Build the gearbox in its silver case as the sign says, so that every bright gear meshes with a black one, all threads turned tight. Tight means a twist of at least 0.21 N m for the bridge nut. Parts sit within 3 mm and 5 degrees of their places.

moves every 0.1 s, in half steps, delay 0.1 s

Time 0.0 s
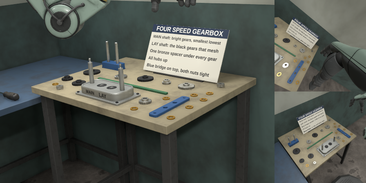C518 R523529554500600500569500573115t519487648i527625649m505626650r484626645e445533533

hold
B496500500
B489500500
B484500500
B487500500
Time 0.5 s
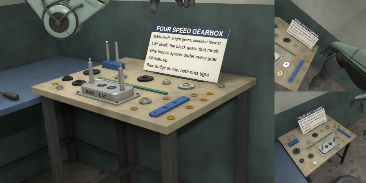C518 R521530552500600500569500573115t519487648i527625649m505626650r484626645e444533531

hold
hold
hold
hold
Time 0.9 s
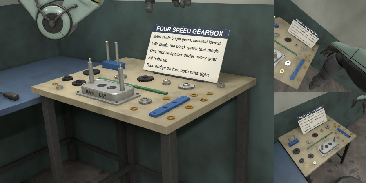C518 R519529550500600500569500573115t519487648i527625649m505626650r484626645e441533529

hold
hold
hold
hold
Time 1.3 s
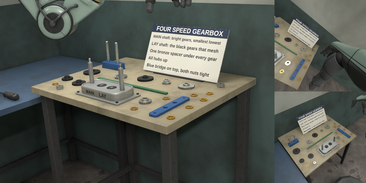C518 R519529549500600500569500573115t519487648i527625649m505626650r484626645e442533529

hold
hold
R498502498
R498514498e500516500
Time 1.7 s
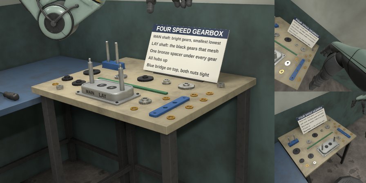C518 R519530550500600500569500573115t519487648i527625649m505626650r484626645e442533529

R500532500e500534500
R502546502e498544500
R502552502e494546501
R498548500e496544500
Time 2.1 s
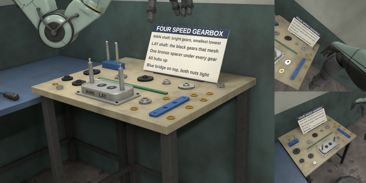C518 R519538550500600500569500573115t519487648i527625649m505626650r484626645e441539529

R498540500e500542500
R500538500e502540500
R500540500e500540500
R500534500e504538500
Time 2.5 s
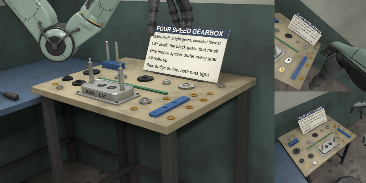C518 R519549550500600500569500573115t519487648i527625649m505626650r484626645e441551529

R500518500e508528499
hold
hold
hold
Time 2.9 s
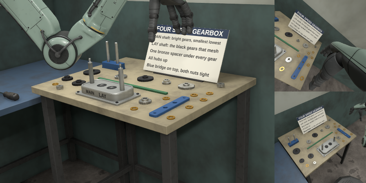C518 R519551550500600500569500573115t519487648i527625649m505626650r484626645e442555529

hold
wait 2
Ri501500500r500490501
Ri502500500m502500500r500456495
Ri503500500r502427464
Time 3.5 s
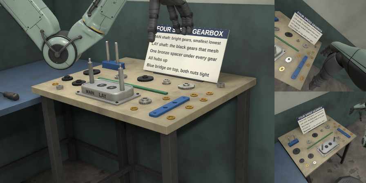C518 R519551550500600500569500573115t519487648i528625649m505626650r484623646e442555529

Rm502500500r503440441
Rr503473449
Rm501500500r501496472
hold
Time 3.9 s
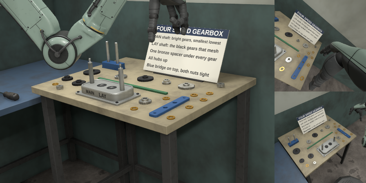C518 R519551550500600500569500573115t519487647i530625649m507626650r486548591e442555529

Rr500500495
R497502510t500503501i500494501m500497500
R489502525t500507501i500491501m500493500
R481506550500498500500t500509501i500489500m500490500
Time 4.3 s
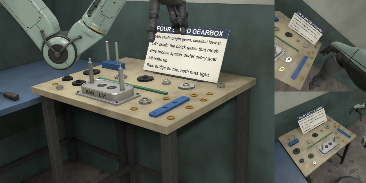C518 R519551551500600500569500573115t519488648i530623650m508625650r487548580e441555529

R473510574t500510500i500490500m500490500
R467512591500496500500t500510500i500490500m500490500
R464512599502496498500t500510500i500490500m500490500
R464512601502496498500t500511500i500490500m500489500
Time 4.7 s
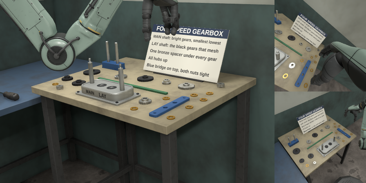C518 R513553566500600500567500574091t520501649i530608650m508612650r487548580e437557536

R462514599502496500500t500511500i500490500m500489500
R464512599502496500500t500511500i500490500m500489500
R464514601t500510500i500489500m500489500
R464514601502496498500t500510500i500489500m500489500
